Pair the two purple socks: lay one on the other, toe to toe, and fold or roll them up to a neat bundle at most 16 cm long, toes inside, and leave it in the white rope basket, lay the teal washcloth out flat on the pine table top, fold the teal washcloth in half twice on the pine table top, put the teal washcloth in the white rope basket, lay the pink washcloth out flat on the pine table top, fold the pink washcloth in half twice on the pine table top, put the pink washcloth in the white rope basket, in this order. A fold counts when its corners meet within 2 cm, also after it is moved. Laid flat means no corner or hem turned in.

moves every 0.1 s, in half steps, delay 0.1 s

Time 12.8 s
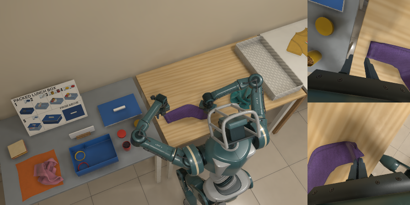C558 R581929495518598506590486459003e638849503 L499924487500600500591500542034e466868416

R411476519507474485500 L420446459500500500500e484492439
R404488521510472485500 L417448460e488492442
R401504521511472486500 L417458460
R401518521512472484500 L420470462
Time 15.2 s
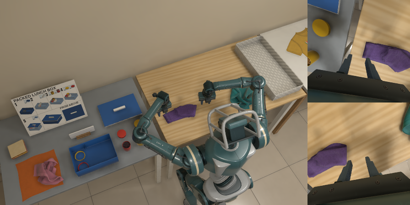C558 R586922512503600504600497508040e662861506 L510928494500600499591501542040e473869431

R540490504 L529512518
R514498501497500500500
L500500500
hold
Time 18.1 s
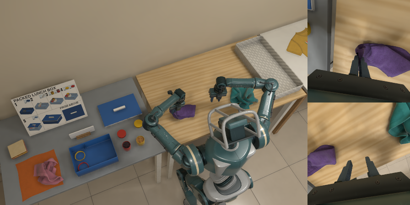C558 R602918513500600500600500508040e678862500 L529932502480598493592521532005e493866452

R592478507e579512458 L591480527493524525500
R595480506 L591502527494524526500
R592482504 L587522528496524528500
R573486504 L575544524496520528500
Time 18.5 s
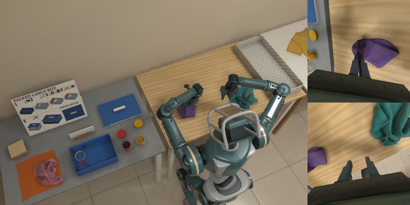C558 R621913514500600500600500508040e694865491 L548929507460592493590540515005e517865464

R546492503 L559556519497516526500
R522496502 L538558513497512523500
L529546508499508517529
L529506505502504501500
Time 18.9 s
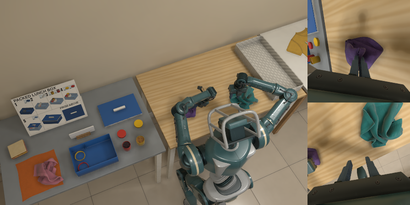C558 R630912515500600500600500509040e699867487 L560940510444583496583556505006e535873468

R490502500500500500504 L529466502501502486526
R461506495500502500500 L493446499501500476500
R429512490500502500505 L447448496501500473507
R410516488e433474546 L414458496503498474500
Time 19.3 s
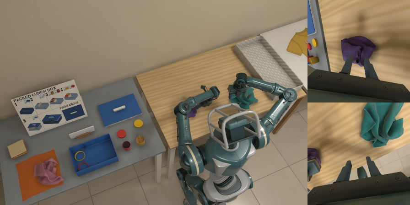C558 R625912514500600500600500508048e693865491 L561934510452588498588548504036e525867466

R404518485500500500504e423472546 L403466494502500478500
R406518487500502500500 L401472493501500480500
R404518485500502500505 L401472493499500482500
R402516486 L398470493501500483500
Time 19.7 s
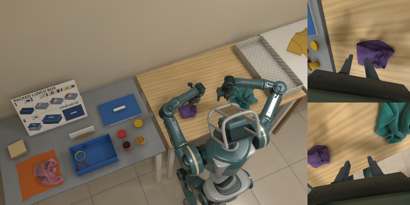C558 R605916512501600500600499507056e676861501 L541927510467594499594533505035e502863457

R404516485499500502504 L399470492501500483500
R404518485e410490523 L399472492501500483500
R404518485502502501504e407494518 L400474494501500483500
R403518487502502501500e405498514 L400472494501500480500
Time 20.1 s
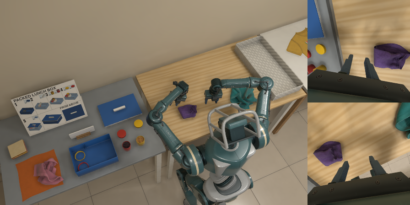C558 R585920509500600500600500507065e656859506 L520921508479598499598521504035e486863445

R406518487500500500504 L403472494501500480497
R406518487500500500500 L401470493501498483500
R407518485500502503503 L404474493501498483500
R422514489500502503500 L418478494501500486500
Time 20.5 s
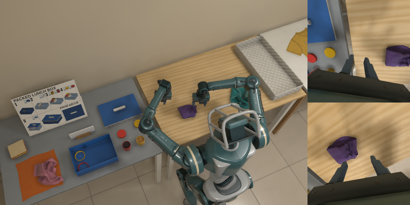C558 R567923506501600500600499506069e641860508 L501915507492600500600508505032e478864437

R441510491 L437482496500500490500
R468504495 L466490498501500496500
R488502498
hold
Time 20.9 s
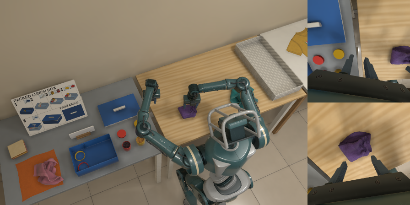C558 R554925505500600500600500505072e628862507 L487911507500600500600500505032e475865432

L502500501
R497502500500496500500
R480518509500482500500
R461540520500466500500
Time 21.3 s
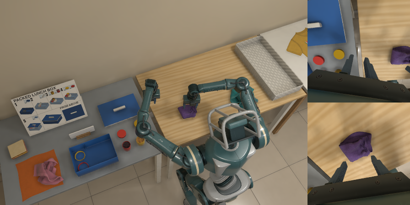C558 R554926505500600500600500507072e627863506 L488911507500600500600500505032e475865432

R452558525500458500500
R456566524500460500500
R472568516500474500500
R487562507502488501500
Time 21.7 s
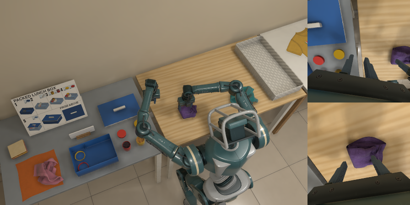C558 R545938510500600499594500534072e618873505 L488911507500600500600500505032e475865432

R496556502
R499548502502500501460
R503528502500500500460
R506512502500500500460
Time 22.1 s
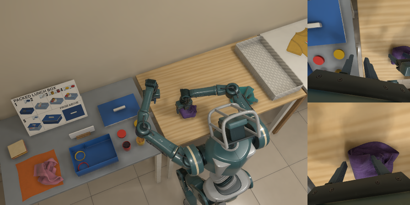C558 R544948510500600500593500537071e617877505 L488911507500600500600500505032e475865432

R504510501499500502460
R501508498499500502490
R500508497499500502490
R498510499499500502490
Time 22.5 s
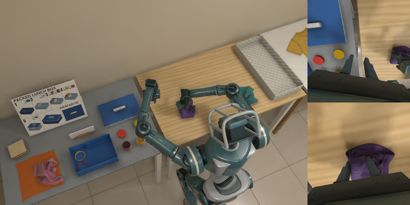C558 R545948511501600501593499537044e617877505 L488911507500600500600500505032e475865432

R498508499499500502490
R500508497499500502490
R500510497499500502490
R498510499499502502490
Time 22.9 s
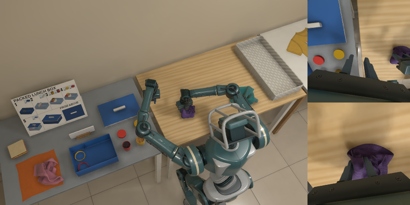C558 R545948511501600501593499537028e617877505 L488911507500600500600500505032e475865432

R498510499499502502490
R498510499499500502490
R501510498497500500490
R501510498498500499492
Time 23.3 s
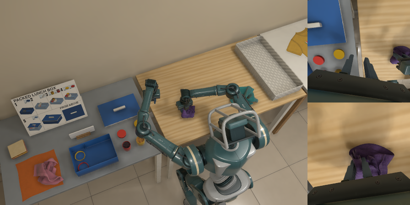C558 R544948511500600501593500537016e617877505 L488911507500600500600500505032e475865432

R503510500500500500492
R503510500500500500493
R503510500499502502493
R503508500498502499493
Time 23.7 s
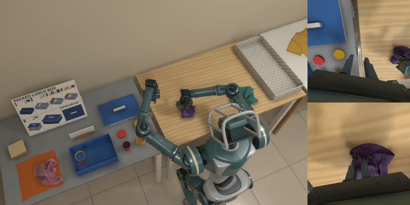C558 R544948511500600501593500537013e617877505 L488911507500600500600500505032e475865432

R509488502498500499500e504484501
R516456505 Le501494498
R523422510
R525400510 L503498500
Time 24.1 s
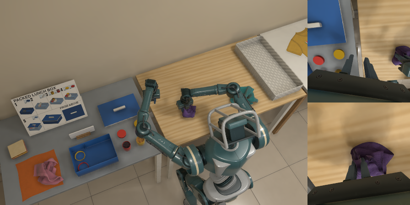C558 R546942511500600500593500537012e620872506 L488912507500600500600500505032e475864432

R534394515 L512498489500498500500
R548402520 L526498474500494500500
R564420528 L545496454500490500500
R578438537 L563494437500486500500
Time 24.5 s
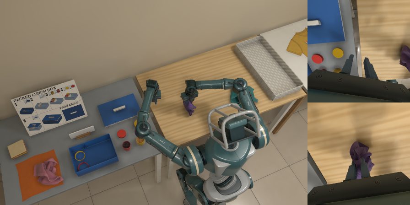C558 R555922515500600500593500537012e631862507 L491911503500600500600500508032e473864429

R584454542 L576492427498484499500
R586460543 L581492421498482499500
R587464541 L582494419498482499500e489484466
R586464540 L581492421500482500500
